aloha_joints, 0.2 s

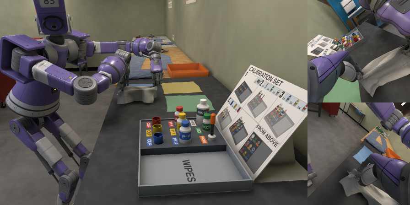R joints 96 6 -69 100 86 -77 -29, 358 159 89, 0 0 -100, -42 91 0, 0, tips 20 49 120, 20 61 124, 4 45 124, -13 49 121. L joints 105 64 -72 96 106 -65 -37, 526 233 106, 0 -1 -100, -43 90 -1, 0, tips 16 -43 124, 22 -51 126, 3 -45 124, -12 -47 122. Torso joints 388. Base. Camera 914 -978 480, -29 89 -36, 95 30 -3
[1.825, 1.110, -1.253, 1.681, 1.844, -1.126, -0.652, 0.00, 0.016, -0.043, 0.124, 0.022, -0.051, 0.126, 0.003, -0.045, 0.124, -0.012, -0.047, 0.122, 1.678, 0.113, -1.210, 1.741, 1.509, -1.352, -0.503, 0.00, 0.020, 0.049, 0.120, 0.020, 0.061, 0.124, 0.004, 0.045, 0.124, -0.013, 0.049, 0.121, 0.388, 0.000, 0.000, 0.000]

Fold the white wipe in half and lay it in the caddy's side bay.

[1.854, 1.097, -1.235, 1.670, 1.858, -1.172, -0.650, 0.00, 0.021, -0.084, 0.099, 0.017, -0.023, 0.111, 0.006, -0.035, 0.118, -0.012, -0.047, 0.122, 1.705, 0.108, -1.188, 1.753, 1.521, -1.369, -0.462, 0.00, 0.021, 0.075, 0.103, 0.020, 0.041, 0.116, 0.005, 0.034, 0.118, -0.013, 0.050, 0.121, 0.388, 0.000, 0.000, 0.000]
